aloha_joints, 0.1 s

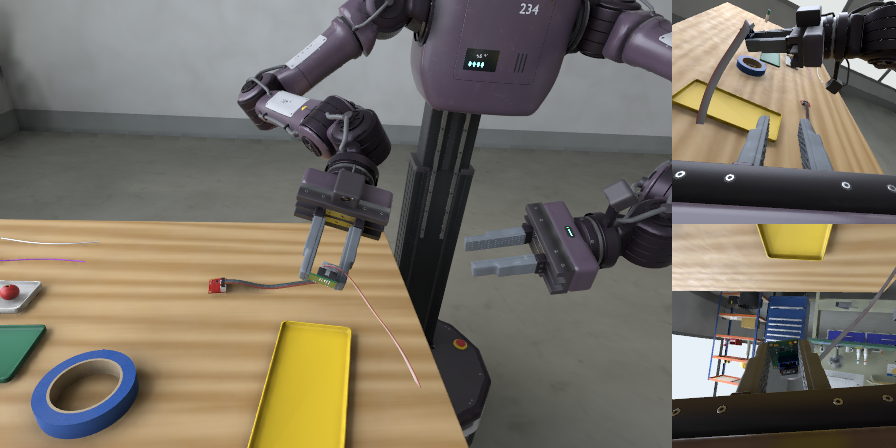R joints 15 51 -24 111 -7 -55 53, 634 -319 195, 86 -20 -46, 12 97 -19, 29. L joints 77 24 -104 72 -2 40 -91, 564 -123 186, -4 -97 -25, -95 -4 31, 30. Torso joints 794. Camera 1015 -323 468, -87 3 -48, 0 100 7
[1.351, 0.410, -1.816, 1.262, -0.038, 0.692, -1.594, 0.27, 0.262, 0.895, -0.423, 1.931, -0.121, -0.968, 0.921, 0.26, 0.794]

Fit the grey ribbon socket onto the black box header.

[1.351, 0.410, -1.816, 1.261, -0.038, 0.693, -1.594, 0.27, 0.273, 0.778, -0.331, 1.888, -0.224, -1.038, 1.008, 0.00, 0.794]
